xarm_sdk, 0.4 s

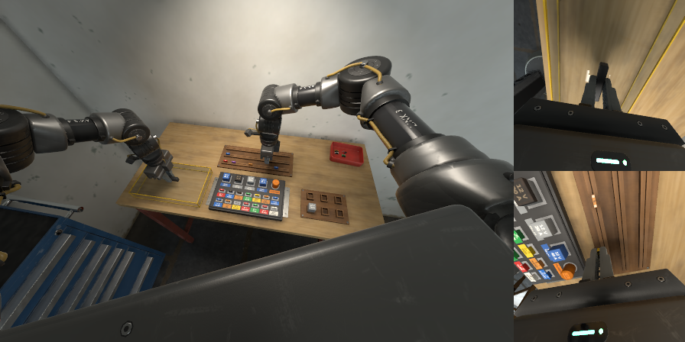R 558 -173 55, 0 0 -100, 92 -40 0, 4. L 583 249 35, 0 0 -100, 92 -39 0, 13. Base. Head -14 56. Camera 120 -17 655, 54 -14 -83, -24 -97 0
right.set_servo_cartesian([557.9, -173.0, 55.2, 180.0, -0.2, 66.7])
right.set_gripper_position(31)
left.set_servo_cartesian([583.0, 249.1, 35.2, -180.0, -0.1, 66.8])
left.set_gripper_position(103)
base.move(0.0, 0.0, 0.0)
head.move(-14.0, 55.9)

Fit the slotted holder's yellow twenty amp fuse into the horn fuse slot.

right.set_servo_cartesian([501.5, -107.1, 62.7, 180.1, -0.1, 66.7])
right.set_gripper_position(0)
left.set_servo_cartesian([582.9, 249.2, 36.2, -180.0, 0.0, 66.8])
left.set_gripper_position(0)
base.move(-0.1, 0.0, 0.0)
